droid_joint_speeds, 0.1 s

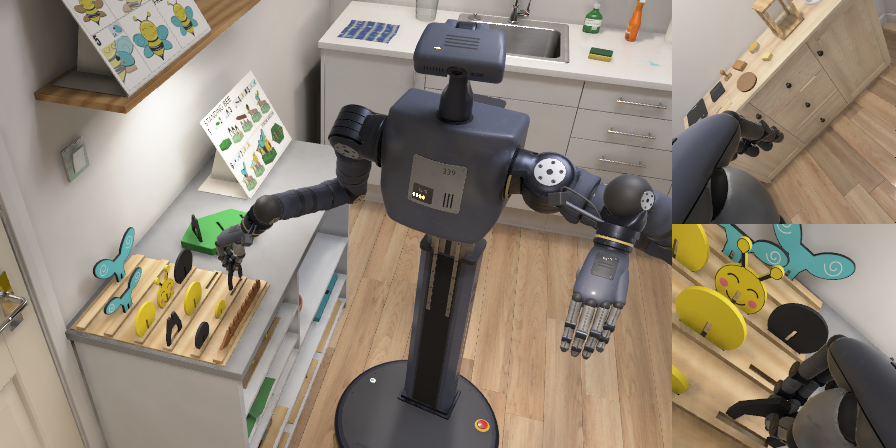R joints -33 13 34 133 -4 -88 58, 236 -497 94, 0 -1 -100, 22 -98 1, 2, tips 16 37 124, 22 55 126, 4 54 125, -13 52 122, -28 51 110. L joints 56 79 -17 125 83 -98 38, 422 358 457, 0 0 -100, -100 0 0, 96, tips 15 12 123, 21 -106 124, 4 -106 125, -13 -107 122, -28 -104 102. Torso joints 790. Base. Camera 1286 347 1223, -71 -36 -60, -46 89 2

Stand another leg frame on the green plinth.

[-0.73, 0.01, 0.62, 0.00, 0.72, 0.97, -0.45, 1.00, 0.000, 0.000, 0.000, 0.000, 0.000, 0.000, 0.000, 0.000, 0.000, 0.000, 0.000, 0.000, 0.000, 0.000, 0.000, 0.02, -0.02, -0.01, 0.00, -0.01, -0.02, 0.00, 0.00, 0.000, 0.000, 0.000, 0.000, 0.000, 0.000, 0.000, 0.000, 0.000, 0.000, 0.000, 0.000, 0.000, 0.000, 0.000, 0.000, 0.000, 0.000, 0.00]
